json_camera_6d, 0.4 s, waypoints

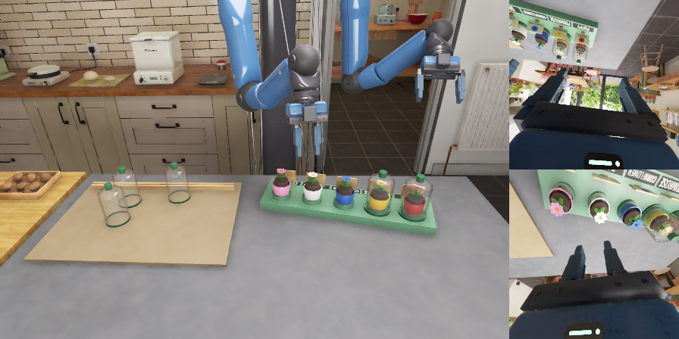R 136 -49 885, 7 97 22, 99 -9 6, 36. L 525 -206 974, -15 95 -29, 97 9 -23, 94. Base. Camera 1487, -4 -87 -50
{"right": {"position": [0.136, -0.049, 0.885], "rotation": [-0.080, -0.214, 0.974, 0.994, -0.086, 0.062], "gripper": 0.036}, "left": {"position": [0.525, -0.206, 0.974], "rotation": [0.193, 0.314, 0.930, 0.969, 0.087, -0.231], "gripper": 0.094}, "base": [0.000, 0.000, 0.000]}

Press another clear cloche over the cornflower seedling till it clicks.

{"right": {"position": [-0.010, -0.046, 0.920], "rotation": [-0.013, -0.195, 0.981, 0.999, -0.048, 0.004], "gripper": 0.036}, "left": {"position": [0.525, -0.206, 0.974], "rotation": [0.194, 0.314, 0.930, 0.969, 0.086, -0.231], "gripper": 0.094}, "base": [0.000, 0.000, 0.000]}
